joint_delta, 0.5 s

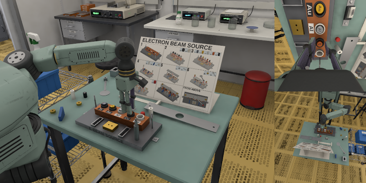R joints -57 109 79 110 68 93 35, 669 -13 89, 0 0 -100, 100 0 0, 29. Torso joints 617. Base. Camera 40 -482 595, 72 49 -49, 54 -84 -5

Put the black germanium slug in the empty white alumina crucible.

R467488505390522539639505 B500500500
